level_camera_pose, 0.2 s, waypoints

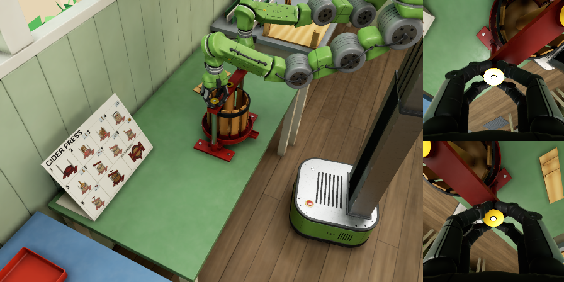R 138 938 1320, 0 100 0, -38 0 92, 1, tips 20 -7 145, 18 10 145, -18 8 144, -18 -9 144. L 14 937 1079, 0 100 0, 94 0 34, 5, tips 19 12 145, 18 -10 145, -18 -11 146, -18 12 145. Base. Camera 1228, 0 73 68, 100 0 0
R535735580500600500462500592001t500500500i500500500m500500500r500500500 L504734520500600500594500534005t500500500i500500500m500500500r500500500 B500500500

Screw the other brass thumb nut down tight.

R535734580500600500497500600000t499511495i500482491m500482491r500517492 L504734520500600500600500500000t500482491i500525486m500526486r500475486
